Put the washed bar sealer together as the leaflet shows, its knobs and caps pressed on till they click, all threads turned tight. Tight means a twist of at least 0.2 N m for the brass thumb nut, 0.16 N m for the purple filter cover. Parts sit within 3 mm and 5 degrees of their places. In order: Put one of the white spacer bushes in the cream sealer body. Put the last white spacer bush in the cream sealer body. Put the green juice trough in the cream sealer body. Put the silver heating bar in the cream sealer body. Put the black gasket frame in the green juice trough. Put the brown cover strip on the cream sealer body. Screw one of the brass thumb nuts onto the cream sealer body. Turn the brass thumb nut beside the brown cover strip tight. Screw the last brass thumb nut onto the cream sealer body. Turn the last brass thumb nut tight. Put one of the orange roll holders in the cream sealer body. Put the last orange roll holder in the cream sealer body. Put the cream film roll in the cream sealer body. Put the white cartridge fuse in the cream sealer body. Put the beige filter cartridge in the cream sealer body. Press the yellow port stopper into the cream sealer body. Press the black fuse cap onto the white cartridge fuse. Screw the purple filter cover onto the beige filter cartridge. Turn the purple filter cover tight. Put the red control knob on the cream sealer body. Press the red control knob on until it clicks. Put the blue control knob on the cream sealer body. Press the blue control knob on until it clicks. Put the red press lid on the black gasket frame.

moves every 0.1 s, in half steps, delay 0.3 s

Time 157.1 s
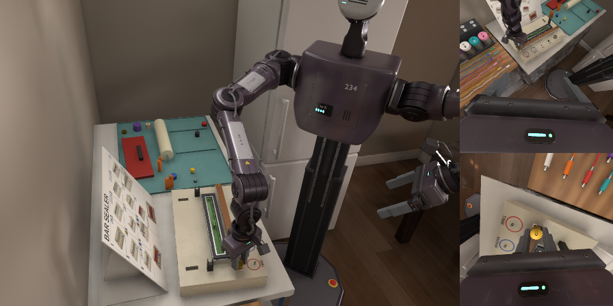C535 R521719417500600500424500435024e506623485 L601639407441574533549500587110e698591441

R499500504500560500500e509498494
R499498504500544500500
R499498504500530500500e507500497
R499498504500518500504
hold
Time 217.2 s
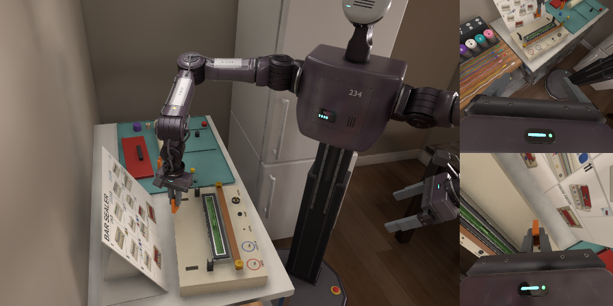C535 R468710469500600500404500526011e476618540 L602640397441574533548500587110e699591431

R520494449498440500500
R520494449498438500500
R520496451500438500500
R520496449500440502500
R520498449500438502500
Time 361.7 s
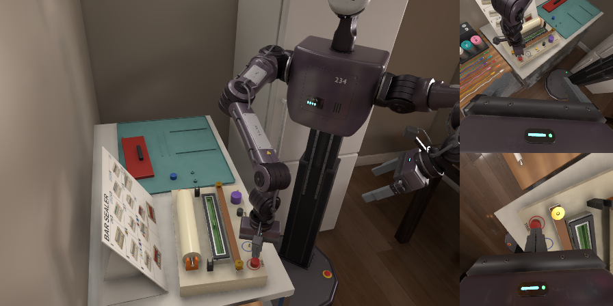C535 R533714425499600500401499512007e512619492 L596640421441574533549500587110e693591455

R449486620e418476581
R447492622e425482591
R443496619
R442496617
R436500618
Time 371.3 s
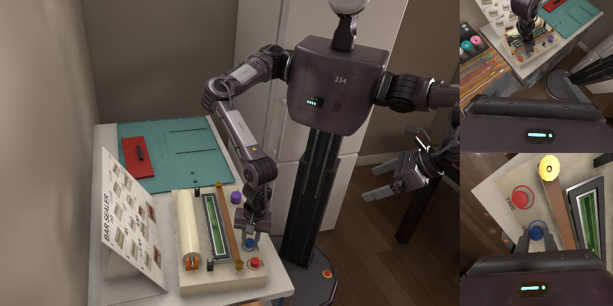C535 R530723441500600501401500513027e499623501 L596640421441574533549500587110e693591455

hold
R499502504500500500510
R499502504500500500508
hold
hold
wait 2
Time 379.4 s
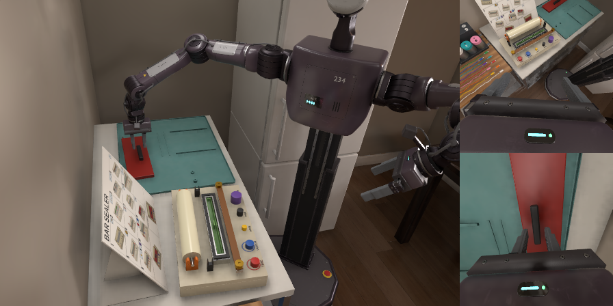C535 R415725572500600500406500467034e477618592 L596640421441574533549500587110e693591455

hold
R504496499
hold
R504496499
hold
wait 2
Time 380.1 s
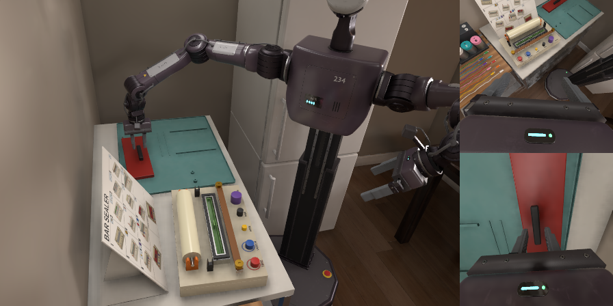C535 R415725572500600500406500467034e477618592 L596640421441574533549500587110e693591455

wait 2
R502516500
R502536500502500500500
R504542503
R502534500
R502518500
hold
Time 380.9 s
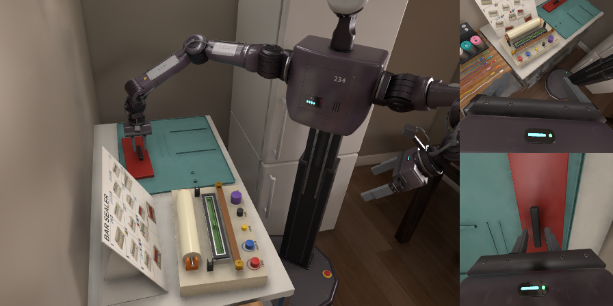C535 R415729572500600500406500467034e476618589 L596640421441574533549500587110e693591455

hold
hold
R504498501500500500475
hold
R502498500
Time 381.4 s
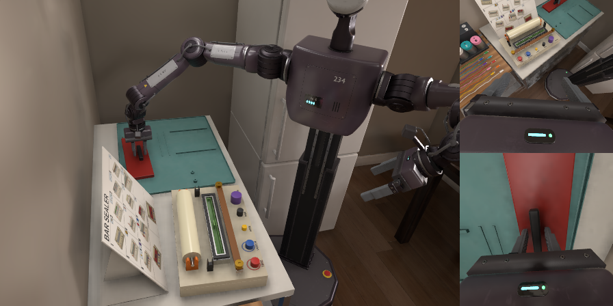C535 R415734572500600501406500467034e475619586 L596640421441574533549500587110e693591455

hold
hold
hold
R504494501
R504476501
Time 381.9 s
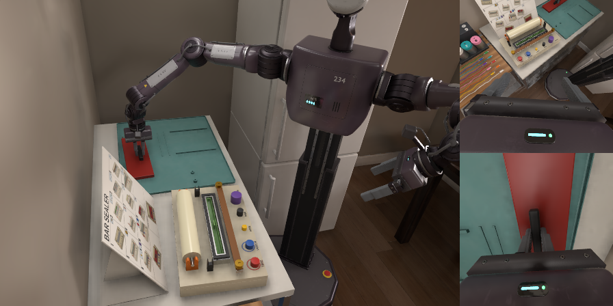C535 R415734572500600501406500467017e475619586 L596640421441574533549500587110e693591455

R504454499
R518446493
R533444486
R552444476
R568448465500502500500
R584454456498504500500
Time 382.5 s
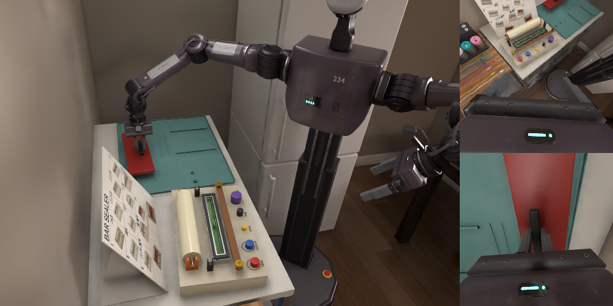C535 R418726571500600501406500467017e477618592 L596640421441574533549500587110e693591455

R594458448
R602462441500502500500
R605464433500504500500
R604468429
R601472424498502498500
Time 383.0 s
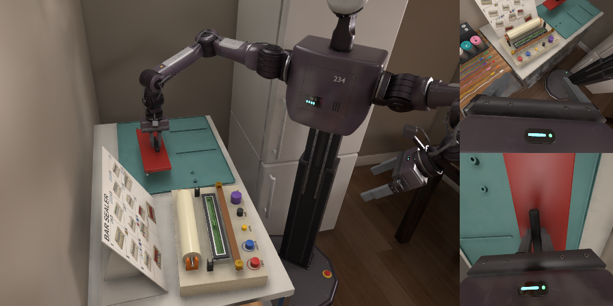C535 R439713559499600501405500469017e487617607 L596640421441574533549500587110e693591455

R598476418498504498500
R595478411
R590478406498502500500
R585480403500504500500
R582484398500504498500
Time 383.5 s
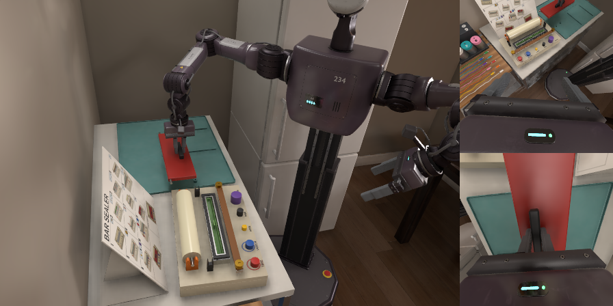C535 R466706538500600501404500473017e486616606 L596640421441574533549500587110e693591455

R577486393498502498500
R569486391498502500500e462496374
R563486388498504500500e475484362 Le496496499
R558488385498504500500e490468355
R550490384e508452351
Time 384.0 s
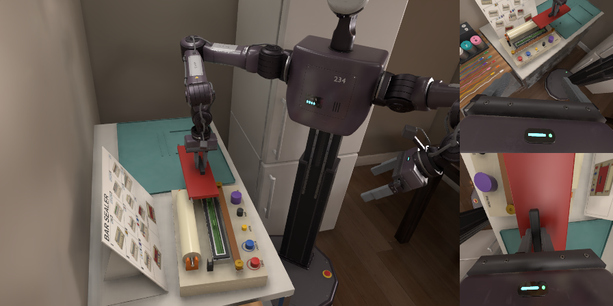C535 R488702509500600501403500476017e474616582 L596640421441574533549500587110e693591455

R543494386498502502500e522454360
R538498393498504502500e531478376
R531502408e533498398
R525506427498502500500e530504422
R516512452
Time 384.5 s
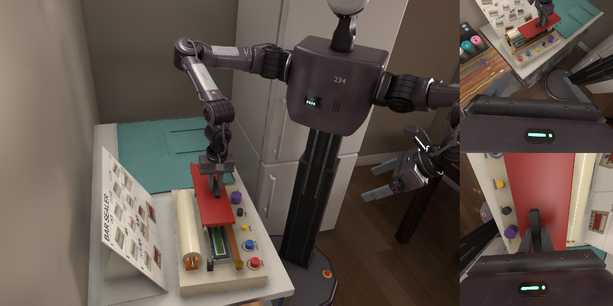C535 R501701477500600501402500479017e472607544 L596640421441574533548500587110e693591455

R510518469
R505522485
R501522494
R500518502
R499510504
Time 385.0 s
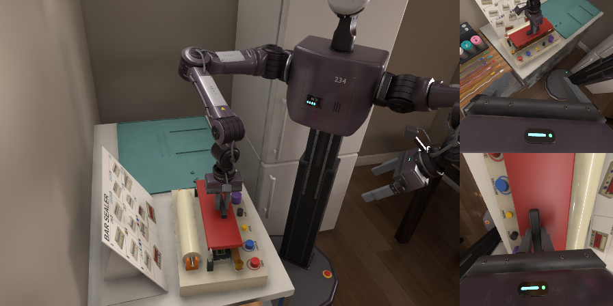C535 R507705461500600500402500481017e479608525 L596640421441574533549500587110e693591455

R500502502
hold
hold
R499496504
hold
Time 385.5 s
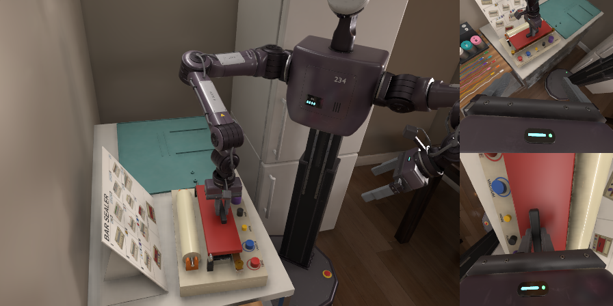C535 R507709460500600500402500481017e480611523 L596640421441574533549500587110e693591455

hold
R499496504
R497498505
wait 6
R501502504
R501508504
R499514504
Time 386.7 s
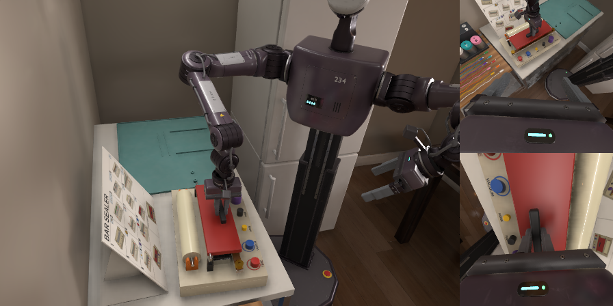C535 R506709461500600500402500481017e479611524 L596640421441574533549500587110e693591455

R500516502500500500500
R500516502
R502514502
R501506504
hold
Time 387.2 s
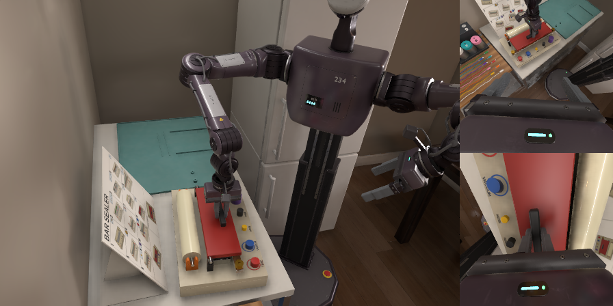C535 R506713461500600500402500481017e480613523 L596640421441574533549500587110e693591455

hold
R499500504500500498533
hold
hold
hold
hold
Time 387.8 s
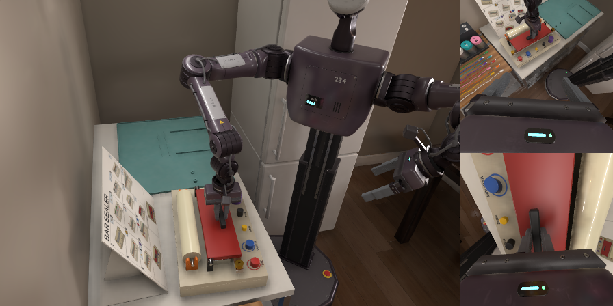C535 R506715461500600500402500481017e480614523 L596640421441574533549500587110e693591455

hold
hold
hold
R498496502
R498474502
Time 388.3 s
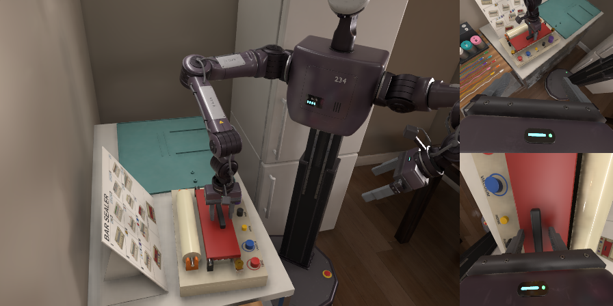C535 R507715461501600501402501481050e480614523 L596640421441574533549500587110e693591455

R499446504
R502434513e495466513
R501434525e494452521
R497448544e489454535
R495462564500500500500e482474551
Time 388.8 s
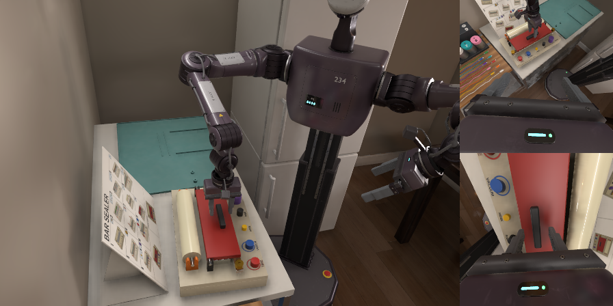C535 R506707461501600500402501481050e479611524 L596640421441574533549500587110e693591455

R493474584e476490569
R490478598e475498585
R491480606e479502594
R491480604
R494482593
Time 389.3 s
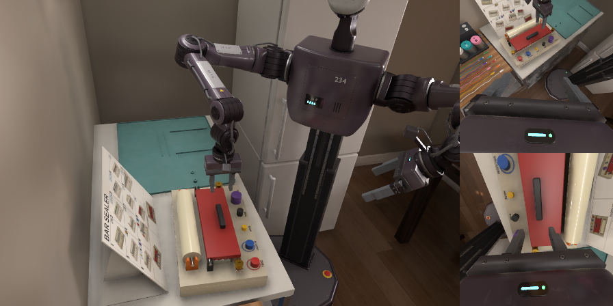C535 R505696477501600500402501481050e475602538 L596640421441574533549500587110e693591455

R497486577
R497490555
R497494536
R498496522
R499496514
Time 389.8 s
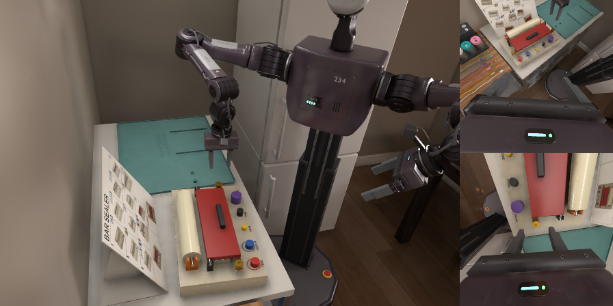C535 R503692501501600500402501481050e471605564 L596640421441574533549500587110e693591455

hold
hold
hold
hold
hold
R502500500
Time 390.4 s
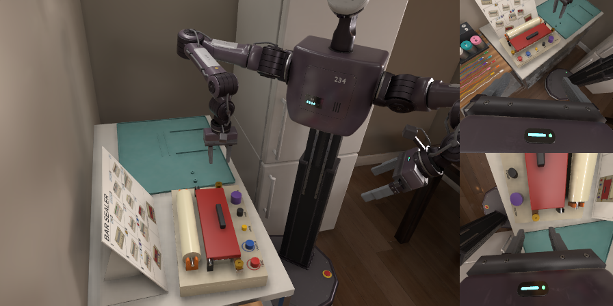C535 R503690506501600500402501481050e471607571 L596640421441574533549500587110e693591455

hold
hold
hold
hold
hold
hold
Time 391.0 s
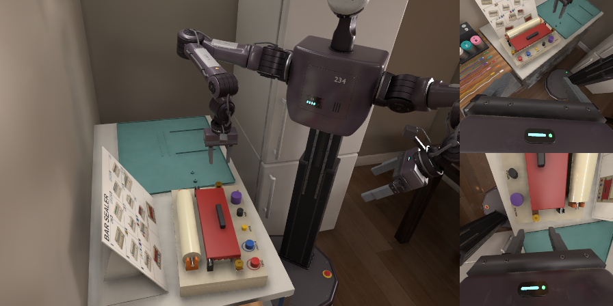C535 R503691506501600500402501481050e471607570 L596640421441574533549500587110e693591455

hold
hold
hold
hold
hold
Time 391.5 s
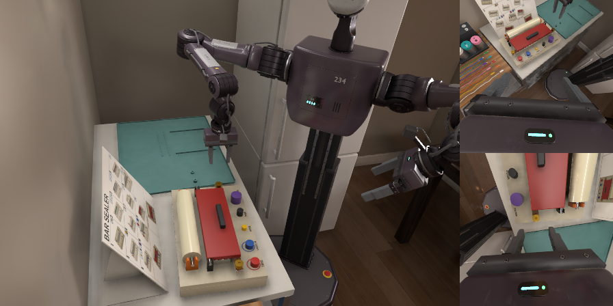C535 R503691506501600500402501481050e471607570 L596640421441574533549500587110e693591455

done
